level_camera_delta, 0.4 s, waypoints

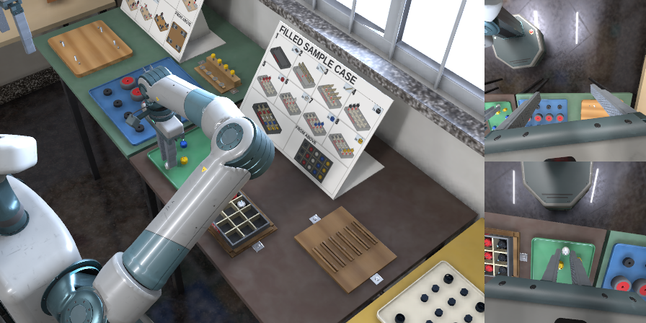R -205 1057 978, 0 100 0, -59 0 81, 24. L -606 817 1199, 0 100 0, -70 0 71, 128. Base. Camera 1093, 0 74 68, 100 1 0

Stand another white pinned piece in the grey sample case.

R500500500500500500476 L500500500500500500500 B500500500
